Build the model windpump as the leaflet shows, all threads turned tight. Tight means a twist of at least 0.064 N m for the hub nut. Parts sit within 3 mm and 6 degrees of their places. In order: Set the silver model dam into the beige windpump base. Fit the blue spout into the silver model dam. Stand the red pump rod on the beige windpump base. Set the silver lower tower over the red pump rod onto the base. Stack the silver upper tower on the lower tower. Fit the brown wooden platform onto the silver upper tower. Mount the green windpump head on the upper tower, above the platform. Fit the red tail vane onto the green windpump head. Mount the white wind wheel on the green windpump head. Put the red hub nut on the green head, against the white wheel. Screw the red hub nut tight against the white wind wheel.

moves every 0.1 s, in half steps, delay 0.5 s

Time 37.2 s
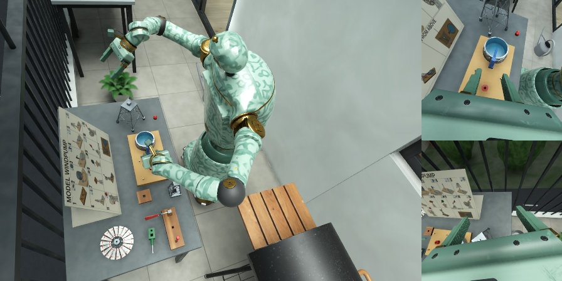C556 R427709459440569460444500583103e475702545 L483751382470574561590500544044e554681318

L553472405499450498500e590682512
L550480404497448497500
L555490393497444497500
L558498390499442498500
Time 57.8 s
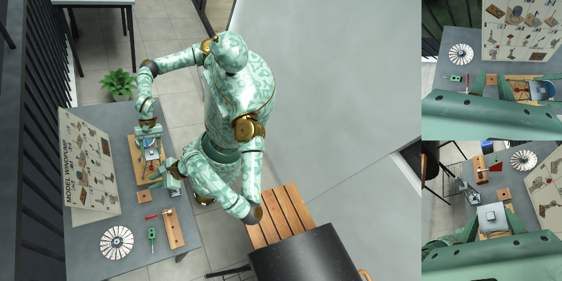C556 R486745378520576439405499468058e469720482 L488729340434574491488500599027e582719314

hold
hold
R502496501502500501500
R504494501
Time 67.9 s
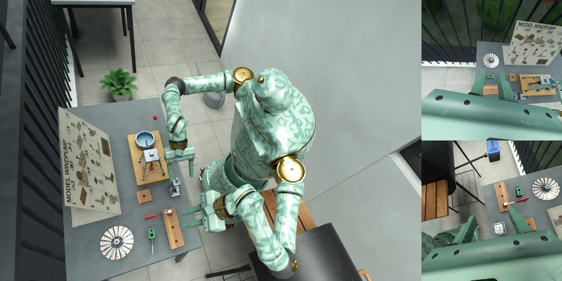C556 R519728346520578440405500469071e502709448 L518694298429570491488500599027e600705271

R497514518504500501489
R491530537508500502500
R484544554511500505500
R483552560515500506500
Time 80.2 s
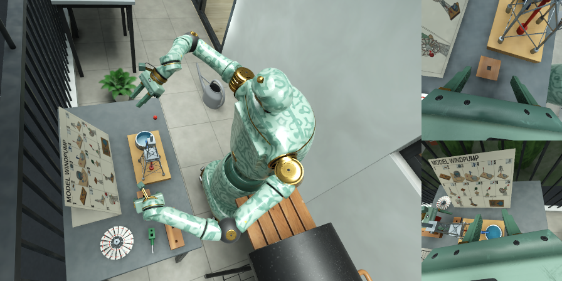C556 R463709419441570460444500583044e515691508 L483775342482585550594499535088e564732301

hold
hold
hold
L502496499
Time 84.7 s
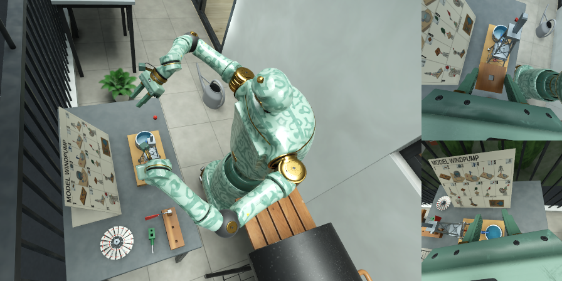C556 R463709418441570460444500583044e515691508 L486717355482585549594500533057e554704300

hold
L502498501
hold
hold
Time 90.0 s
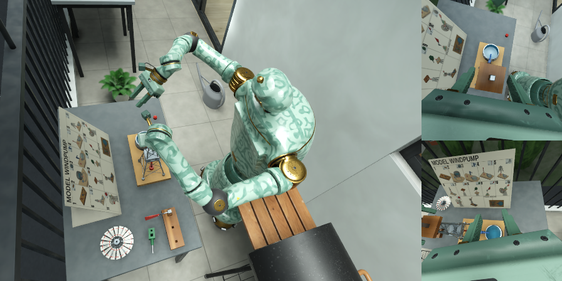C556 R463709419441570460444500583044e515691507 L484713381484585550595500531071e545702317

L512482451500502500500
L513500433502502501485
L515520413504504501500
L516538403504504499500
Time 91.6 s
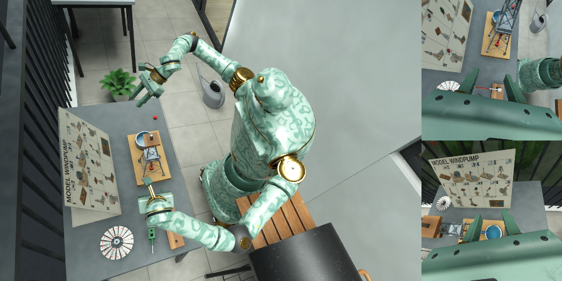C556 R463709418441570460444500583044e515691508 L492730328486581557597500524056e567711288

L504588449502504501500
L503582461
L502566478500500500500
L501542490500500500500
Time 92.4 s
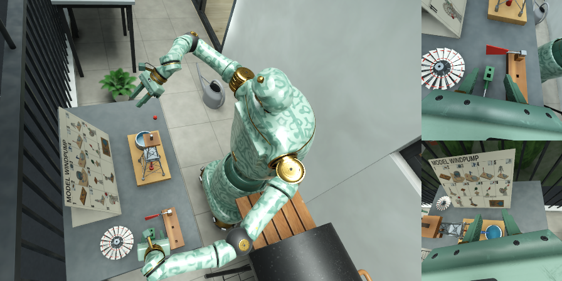C556 R463709418441570460444500583044e515691508 L494767301488577562598499520056e570720289

hold
L498510508501502502500
L495520517501504502500
L495530524
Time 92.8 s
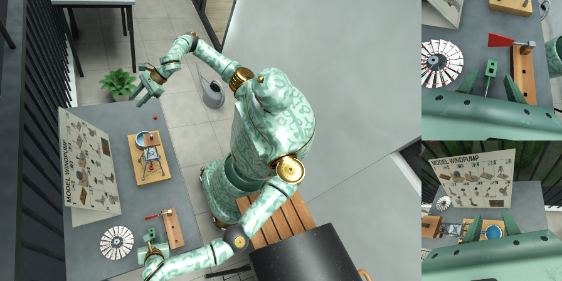C556 R463709418441570460444500583044e515691507 L494773299488577563598499520056e568721291

L495532524
L496526520
L498518514
L500510506
hold
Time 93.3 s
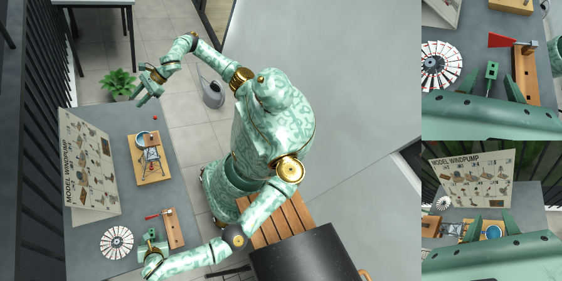C556 R463709418441570460444500583044e515691507 L493776302488577563598500518056e567722292

hold
L500498500500500500460
L500498500500500500460
L502498501500500500460
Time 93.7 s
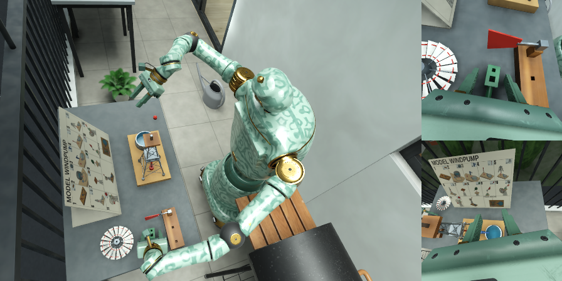C556 R463709419441570460444500583044e515691507 L493782306488577563598500518056e566725295

L502498501500500500475
hold
hold
L501478502
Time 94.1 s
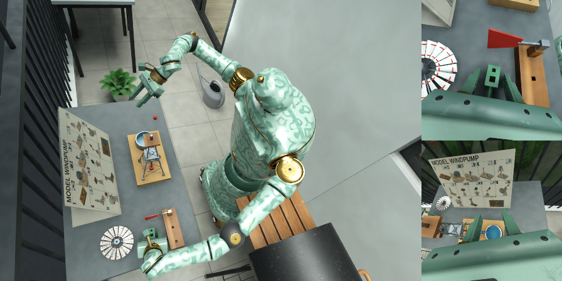C556 R463709418441570460444500583044e515691507 L493782306488577563598500518034e566726295

L501452504499498502500
L502426509499494502500e527492470
L501410517500490500500e527490470
L501394525500486500500
L501386532502484501500
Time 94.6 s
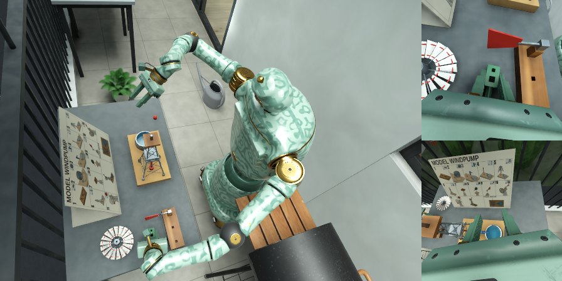C556 R463709418441570460444500583044e515691508 L493782306489577563598500518026e566726295

L502382538502480501500
L502384544502476501500
L502388551502472501500
L503390553502468501500
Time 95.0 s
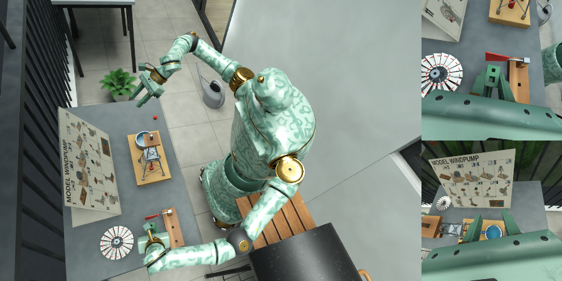C556 R463709418441570460444500583044e515691508 L493765308485577562597501523026e572724289

L503394561502464501500e491486502
L502398565502460501500e481486509
L502404571502456501500
L503410576500454500500
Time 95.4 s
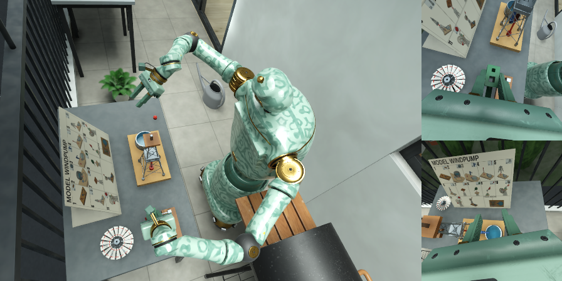C556 R463709419441570460444500583044e515691508 L493740317474577558592501539026e577719284

L503416582500450500500
L504422587502446501500
L506434587502446501500
L505444585502446501500e447422547
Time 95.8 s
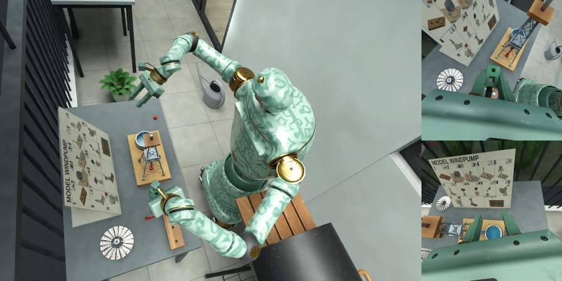C556 R463709418441570460444500583044e515690507 L493718330459577549577501563026e575715284

L505458585502446501500e454402551
L505468585502446501500e461390562
L501480582502446501500e469390572
L500492579502448501500e473398588
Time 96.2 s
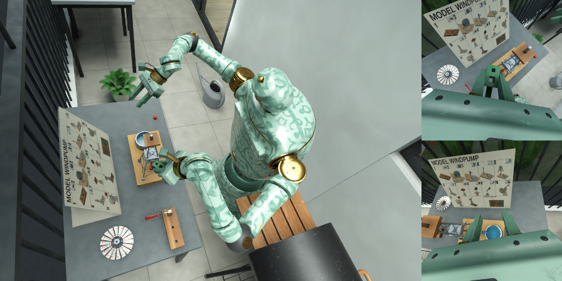C556 R463709418441570460444500583044e515690507 L494700348443577530548501588026e566706289

L498510570502452501500e478418589
L495520559502460501500e483442580
L495528540502470501500e490464564
L493528525500480500500e491482545
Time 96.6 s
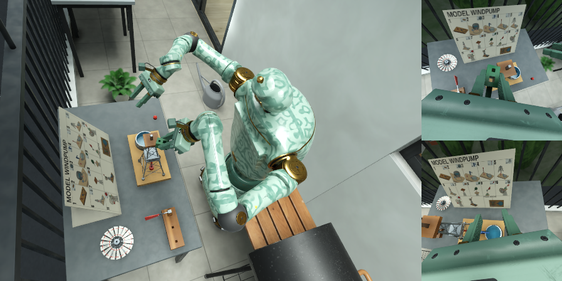C556 R463709418441570460444500583044e515691507 L495692366436576505509501600026e555686301

L495518511e495492524
L501502504502498501500e499500504
L504500501502500501500e498504501
hold
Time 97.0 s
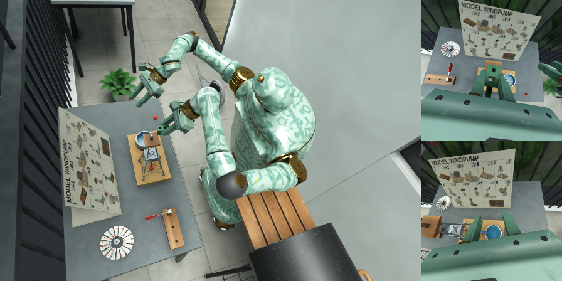C556 R463709419441570460444500583044e515690507 L494695381437576484476500597026e550667319

hold
hold
hold
hold
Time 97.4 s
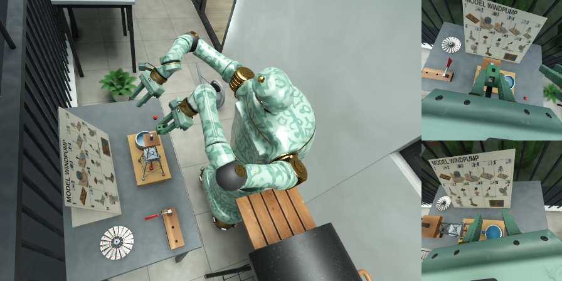C556 R463709419441570460444500583044e515690507 L493699383438576480469500595026e549665325

L487498494e502496501
L474500488500498500500e504492501
L461500484e499500502
L457500483e495508503
L466506488500500500500
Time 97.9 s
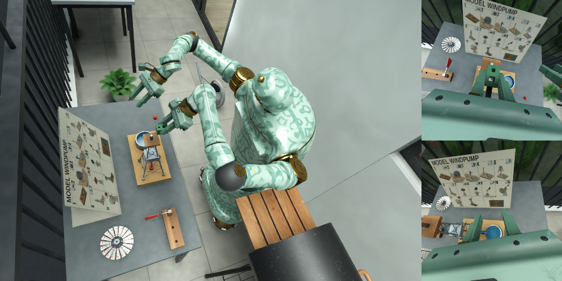C556 R463709419441570460444500583044e515690508 L493699383438576480470500595026e549665325

L479512492
L492508498
hold
L502498501
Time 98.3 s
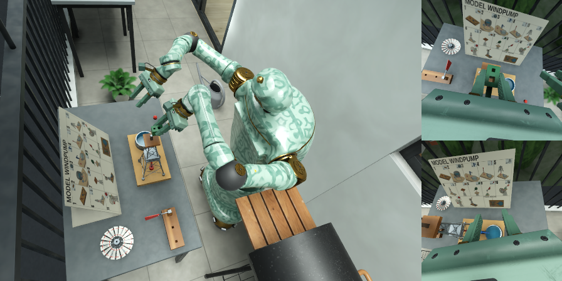C556 R463709419441570460444500583044e515691507 L487699381439576480469500595026e549665325

hold
hold
L502502501
L502506501
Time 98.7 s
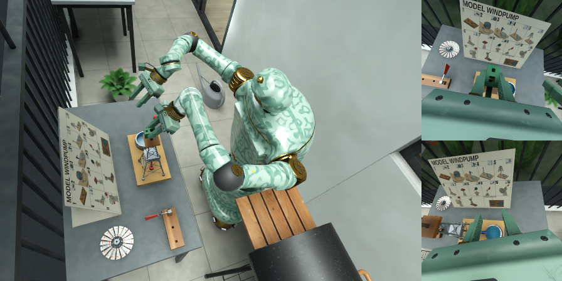C556 R463709419441570460444500583044e515691507 L482701379439577480469500595026e548667326

L500508500
L500508500
L502510501
L502510501
L502508501
L502508501e502494501
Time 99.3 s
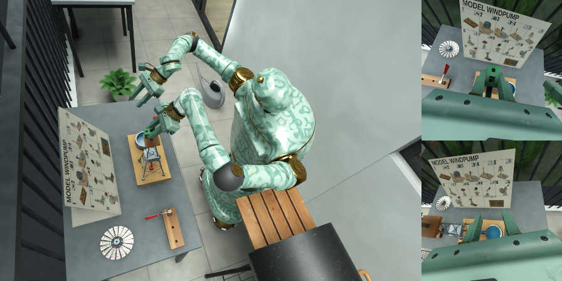C556 R463709419441570460444500583044e515691507 L482702379439577480469500595026e548668326

L502510501e504490499
L502510499e502494501
L502508499
L500508500
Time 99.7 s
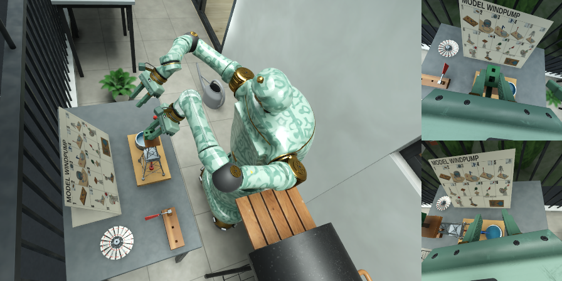C556 R463709419441570460444500583044e515691507 L481704379439577480469500595026e547669325

L502510501
L502510501
L502508501
L502508501
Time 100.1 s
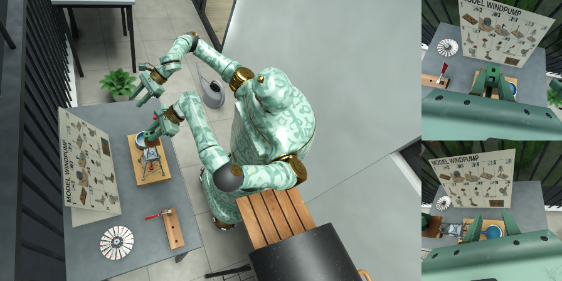C556 R463709419441570460444500583044e515690508 L482707379439576480469500595026e548668325

hold
hold
hold
L500500500500500500500
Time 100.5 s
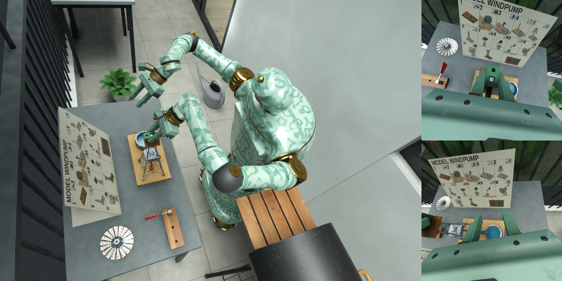C556 R463709419441570460444500583044e515691508 L482709379439576480469500595026e547669325

hold
hold
hold
L502498501
hold
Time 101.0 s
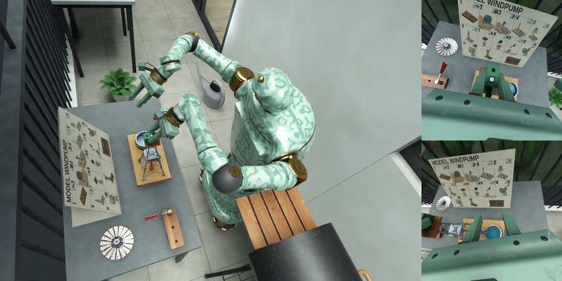C556 R463709419441570460444500583044e515690507 L482709379439576480469500595026e547669325

hold
hold
L500498500500500500513
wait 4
L510492503
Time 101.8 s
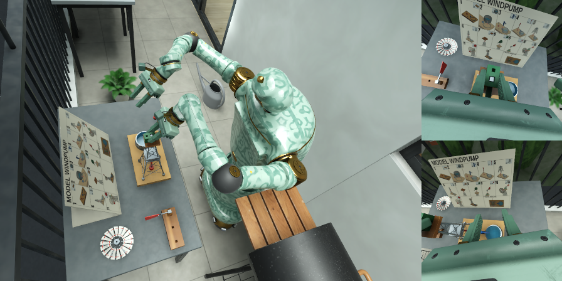C556 R463709419441570460444500583044e515691508 L482709379439576480469500595026e547669325

L523478507
L531464509
L535456508
L540454497501498498500
L545450480501498496505
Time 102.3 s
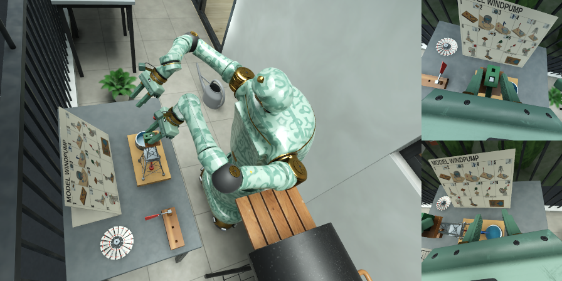C556 R463709419441570460444500583044e515690508 L481709379439576480469500595039e547669325

L553468459501500496500
L558500438502500494500
L555534426502498492500
L548560422502498492500
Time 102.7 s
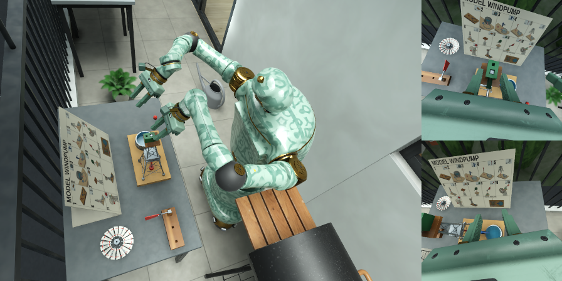C556 R463709419441570460444500583044e515690508 L487703381439576480469500595039e550664325

L543576425500500494500
L537582430502500494500
L532586432502498494500
L525590434502498494500
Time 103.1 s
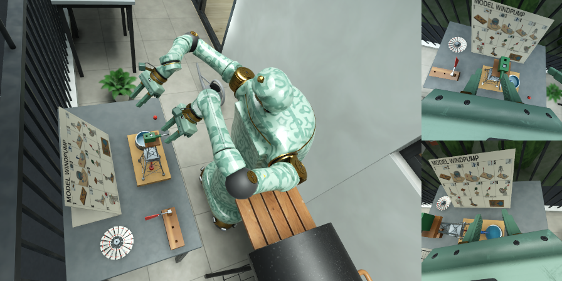C556 R463709419441570460444500583044e515691508 L498697372441578480468500595044e556660315

L523592436502500494500
L522592438502500494500
L519592441
L514594444499500496500
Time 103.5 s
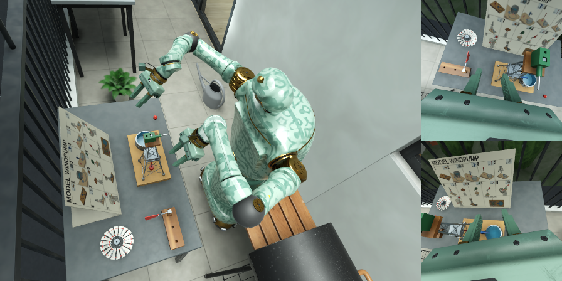C556 R463709419441570460444500583044e515691508 L507712356444581481468500595044e563669298

L509594446
L506590452501498496500
L503576461
L498558470501500498500
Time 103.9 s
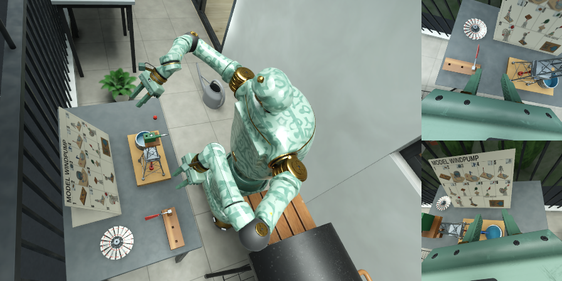C556 R463709418441570460444500583044e515691508 L512732342447583482468500595044e571682286

L499534483
hold
hold
hold
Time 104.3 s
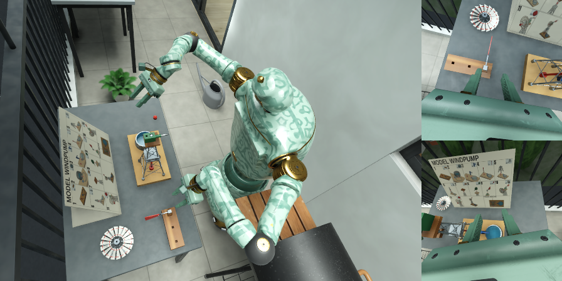C556 R463709418441570460444500583044e515691508 L514752330450585482467501594044e579695279

hold
L493512502
L485526502499502502500
L482534499
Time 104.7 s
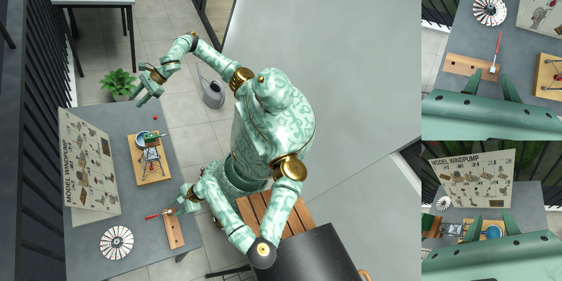C556 R463709418441570460444500583044e515690508 L514761326451585482467501594044e582700277

L483536495
L487530496
L490520497
L496510499
L500502500
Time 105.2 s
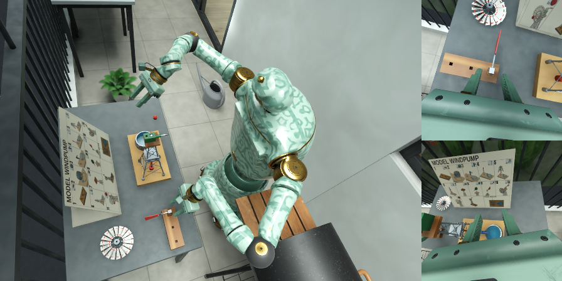C556 R463709419441570460444500583044e515690507 L512764326450585482468501595044e581702278

hold
L502498501502500501460
L502498501502500501460
L500500500500500500470
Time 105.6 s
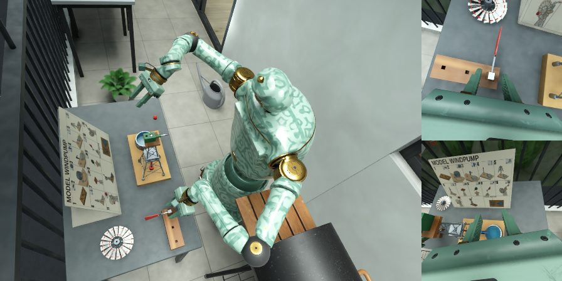C556 R463709418441570460444500583044e515690507 L509770326450585483468501595044e579706279

hold
L500500500
hold
hold
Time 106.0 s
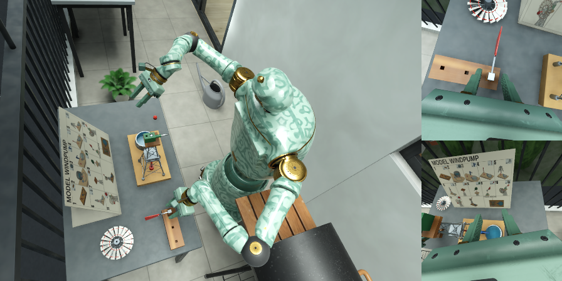C556 R463709419441570460444500583044e515690507 L509771326450585483468500595030e579706279

L500480500
L500458500
L503440497e506462493
L507432490
L513420477
L520412466
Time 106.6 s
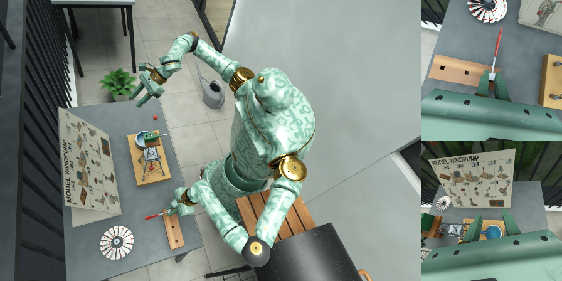C556 R463709419441570460444500583044e515691507 L509771326450585483468500595013e579706279

L528410454
L533412445
L537418438
L538424434
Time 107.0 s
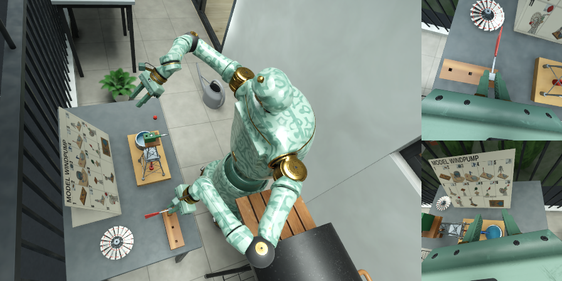C556 R463709419441570460444500583044e515690508 L509759324450585483468500595013e581699278

L537428436
L534432441
L525446455
L517460470
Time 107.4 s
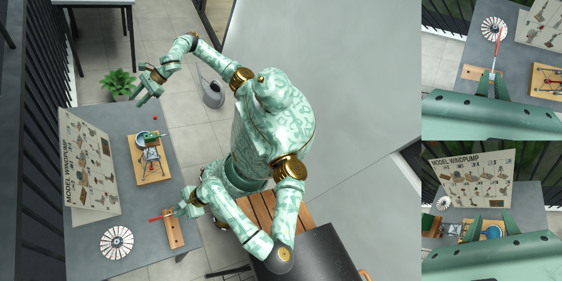C556 R463709419441570460444500583044e515691508 L515740315450585483468500595013e594691273

L508478486
hold
hold
hold
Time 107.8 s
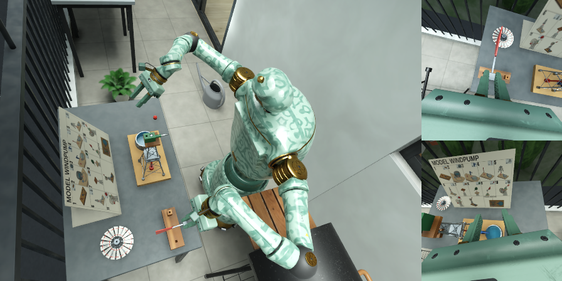C556 R463709418441570460444500583044e515691508 L522724302450585483468500595013e609688270

hold
hold
B501499500
B503496500
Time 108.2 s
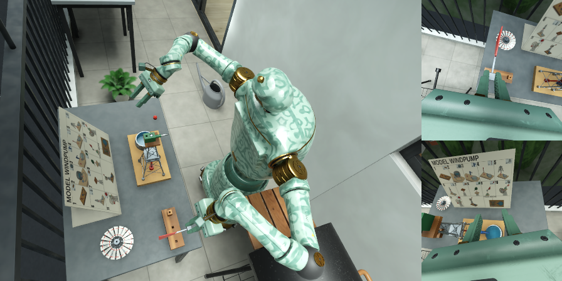C556 R463709419441570460444500583044e515691508 L525719298450585483468500595013e613687270

B506491500
B509487501
B512483501
B515479501
B518475501
B520472501
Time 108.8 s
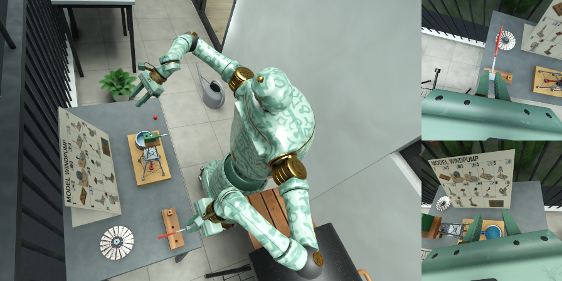C556 R462709419441570460444500583044e514690508 L524719298450585483468500595013e612687270

B521469501
B522468501
B523467502
B524466502
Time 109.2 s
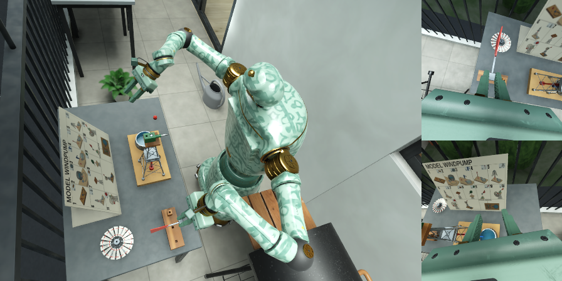C556 R454709424441570460444500583044e507690513 L516719304450585483468500595013e605687275

B524465501
B524466501
B523468501
B521470501
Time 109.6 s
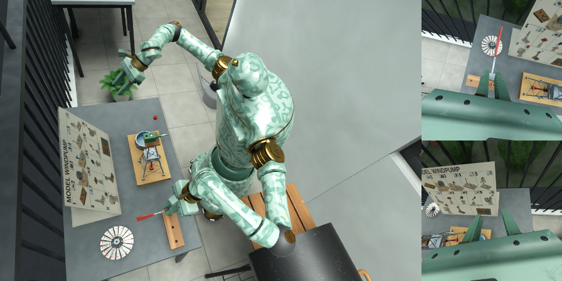C556 R440709434441570460444500583044e494690522 L503719313450585483467500595013e593687285

B519472501
B518475501
B516478501
B513482501
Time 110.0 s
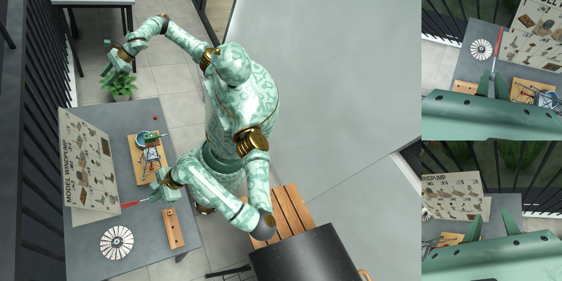C556 R426709444441570460443500582044e479690532 L489719324450585482467500594013e579687295

B509486501
B506491500
B503495500
hold
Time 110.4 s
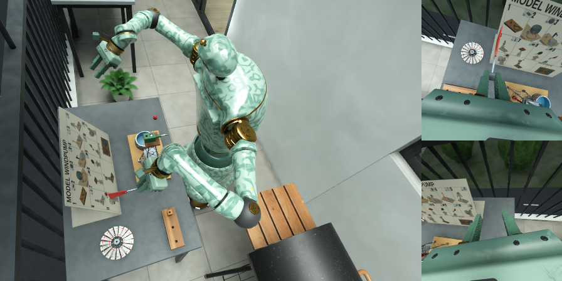C556 R414709452441570460443500582044e466690540 L477719332450585482467500594013e567687304

hold
hold
hold
hold
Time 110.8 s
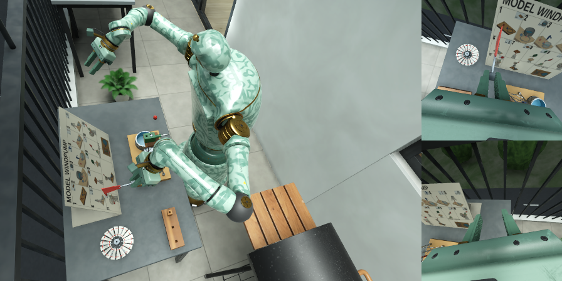C556 R409709455442570459443500582044e460690545 L472719335450585482467500594013e561687308

E510504
E535514
E569527
E599539
E615545
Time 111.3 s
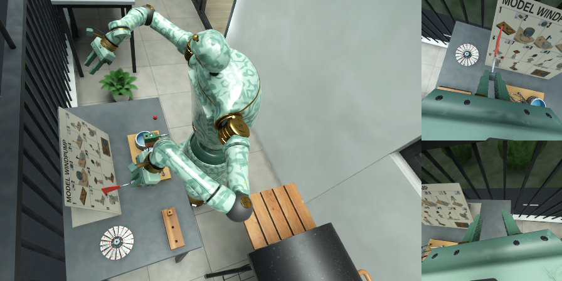C556 R409709455442570459443500582044e459690545 L472719335450585482467500594013e561687309

E611544
E589535
E555522
hold
